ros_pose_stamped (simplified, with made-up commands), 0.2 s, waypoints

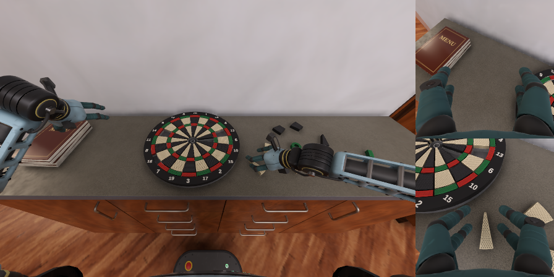R 457 -197 56, 55 37 -75, 56 -83 0, 47, tips 19 -31 131, 19 32 131, -19 31 131, -19 -31 131. L 509 434 218, 61 35 -71, 50 -87 0, 112, tips 19 66 131, 19 -66 131, -19 -66 131, -19 66 131. Base. Head 0 47. Camera 132 0 522, 68 0 -73, 0 -100 0
right_pose: {position: {x: 0.4573, y: -0.1969, z: 0.0562}, orientation: {x: -0.895, y: -0.272, z: -0.339, w: 0.104}}
right_gripper: {position: 0.0466}
right_thumb: {thumb_x: 0.0186, thumb_y: -0.0312, thumb_z: 0.1312}
right_index: {index_x: 0.0186, index_y: 0.0316, index_z: 0.1307}
right_middle: {middle_x: -0.0186, middle_y: 0.0311, middle_z: 0.1310}
right_ring: {ring_x: -0.0186, ring_y: -0.0312, ring_z: 0.1309}
left_pose: {position: {x: 0.5093, y: 0.4341, z: 0.2182}, orientation: {x: -0.892, y: -0.239, z: -0.370, w: 0.097}}
left_gripper: {position: 0.1117}
left_thumb: {thumb_x: 0.0186, thumb_y: 0.0661, thumb_z: 0.1311}
left_index: {index_x: 0.0186, index_y: -0.0661, index_z: 0.1310}
left_middle: {middle_x: -0.0186, middle_y: -0.0661, middle_z: 0.1310}
left_ring: {ring_x: -0.0186, ring_y: 0.0661, ring_z: 0.1310}
base: {forward: 0.0000, left: 0.0000, turn_left: 0.000}
head: {pan: 0.000, tilt: 0.821}

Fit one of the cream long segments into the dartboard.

right_pose: {position: {x: 0.4501, y: -0.2058, z: 0.0476}, orientation: {x: -0.893, y: -0.283, z: -0.333, w: 0.110}}
right_gripper: {position: 0.0471}
right_thumb: {thumb_x: 0.0186, thumb_y: -0.0319, thumb_z: 0.1312}
right_index: {index_x: 0.0186, index_y: 0.0319, index_z: 0.1307}
right_middle: {middle_x: -0.0186, middle_y: 0.0314, middle_z: 0.1310}
right_ring: {ring_x: -0.0186, ring_y: -0.0316, ring_z: 0.1309}
left_pose: {position: {x: 0.5096, y: 0.4343, z: 0.2180}, orientation: {x: -0.892, y: -0.239, z: -0.370, w: 0.097}}
base: {forward: 0.0001, left: 0.0000, turn_left: 0.000}
